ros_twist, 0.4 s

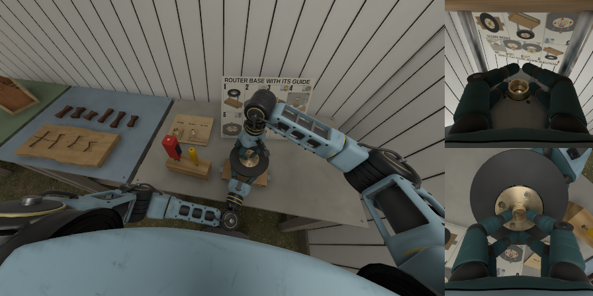R 428 -32 169, 0 0 -100, -51 86 0, 16, tips 18 -15 131, 19 17 131, -19 5 127, -19 -7 128. L 408 -40 110, 97 -21 11, 21 98 0, 3, tips 18 12 127, 19 -7 126, -19 -24 131, -19 23 131. Base. Head 10 57. Camera 122 12 651, 53 10 -84, 17 -98 0

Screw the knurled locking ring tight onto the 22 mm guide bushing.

right_twist: {linear: {x: 0.001, y: -0.013, z: 0.000}, angular: {x: 0.01, y: 0.00, z: -0.71}}
right_gripper: {position: 0.002}
right_thumb: {thumb_x: 0.000, thumb_y: 0.000, thumb_z: 0.000}
right_index: {index_x: 0.000, index_y: 0.000, index_z: 0.000}
right_middle: {middle_x: 0.000, middle_y: 0.000, middle_z: 0.000}
right_ring: {ring_x: 0.000, ring_y: 0.000, ring_z: 0.000}
left_twist: {linear: {x: 0.000, y: 0.000, z: 0.000}, angular: {x: 0.00, y: 0.00, z: 0.00}}
left_gripper: {position: 0.003}
left_thumb: {thumb_x: 0.000, thumb_y: 0.000, thumb_z: 0.000}
left_index: {index_x: 0.000, index_y: 0.000, index_z: 0.000}
left_middle: {middle_x: 0.000, middle_y: 0.000, middle_z: 0.000}
left_ring: {ring_x: 0.000, ring_y: 0.000, ring_z: 0.000}
cmd_vel: {linear: {x: 0.000, y: 0.000}, angular: {z: 0.000}}
head: {pan: 0.00, tilt: 0.00}
